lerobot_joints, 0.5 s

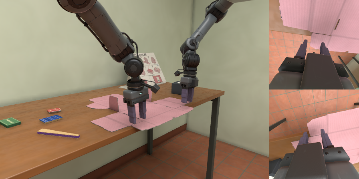R joints 67 38 -125 105 -40 -27 -32, 298 -184 44, 0 9 -100, 0 100 9, 46. L joints 50 45 -102 104 -50 -33 138, 297 187 44, 0 -9 -100, 0 -100 9, 47. Torso joints 575. Base. Camera -228 715 326, 70 -68 -22, -70 -72 0
{"right_j1.pos": 66.5, "right_j2.pos": 38.3, "right_j3.pos": -124.6, "right_j4.pos": 105.3, "right_j5.pos": -40.0, "right_j6.pos": -27.2, "right_j7.pos": -32.0, "right_grip.pos": 49, "left_j1.pos": 50.2, "left_j2.pos": 44.7, "left_j3.pos": -101.8, "left_j4.pos": 104.2, "left_j5.pos": -49.9, "left_j6.pos": -32.6, "left_j7.pos": 138.2, "left_grip.pos": 50, "t1.pos": 575.4, "forward.pos": 0.0, "left.pos": 0.0, "turn_left.pos": 0.0}

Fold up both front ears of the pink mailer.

{"right_j1.pos": 63.6, "right_j2.pos": 39.4, "right_j3.pos": -125.4, "right_j4.pos": 102.0, "right_j5.pos": -33.9, "right_j6.pos": -25.3, "right_j7.pos": -37.1, "right_grip.pos": 49, "left_j1.pos": 47.7, "left_j2.pos": 44.0, "left_j3.pos": -102.3, "left_j4.pos": 100.7, "left_j5.pos": -44.1, "left_j6.pos": -31.4, "left_j7.pos": 133.2, "left_grip.pos": 50, "t1.pos": 575.4, "forward.pos": -0.2, "left.pos": 0.0, "turn_left.pos": 0.0}
